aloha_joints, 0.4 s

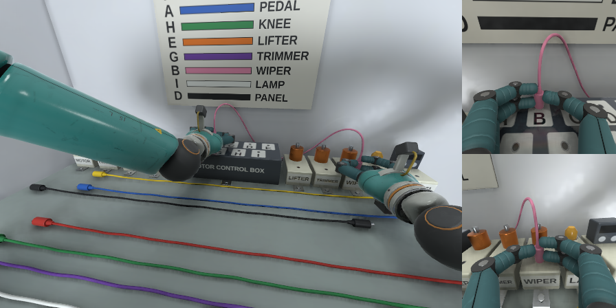R joints 59 64 -97 106 -33 -82 -138, 547 -352 864, 96 -25 -9, -26 -97 -1, 6, tips 0 -13 129, 12 8 131, -12 12 131. L joints 85 20 -105 63 -22 -49 -141, 706 -28 894, 95 -30 -13, -30 -95 -5, 6, tips 0 13 129, 12 -9 130, -12 -11 130. Torso joints 478. Base. Head -7 25. Camera 197 -11 1065, 90 -11 -42, -12 -99 0
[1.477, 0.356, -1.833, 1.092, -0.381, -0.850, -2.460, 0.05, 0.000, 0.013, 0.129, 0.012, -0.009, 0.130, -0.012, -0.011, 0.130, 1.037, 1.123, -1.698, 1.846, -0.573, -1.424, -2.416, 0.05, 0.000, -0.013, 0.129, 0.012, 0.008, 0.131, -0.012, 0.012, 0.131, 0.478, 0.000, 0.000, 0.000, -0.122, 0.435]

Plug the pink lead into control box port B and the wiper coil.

[1.476, 0.354, -1.834, 1.085, -0.382, -0.844, -2.458, 0.00, 0.000, -0.003, 0.118, 0.012, 0.003, 0.122, -0.012, 0.003, 0.122, 1.036, 1.119, -1.698, 1.839, -0.573, -1.419, -2.413, 0.00, 0.000, 0.004, 0.117, 0.012, -0.007, 0.121, -0.012, -0.002, 0.123, 0.476, 0.000, 0.000, 0.000, -0.120, 0.436]
